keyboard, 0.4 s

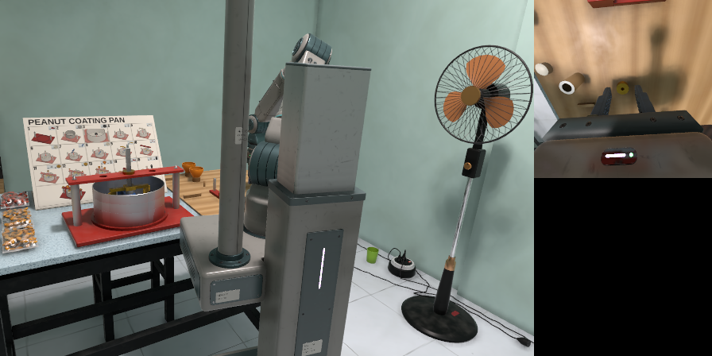R -17 441 1379, 0 100 1, -58 0 82, 42. Base. Camera 489, 2 29 96, 100 -7 0

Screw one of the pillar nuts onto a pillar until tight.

> d3 f18 w1
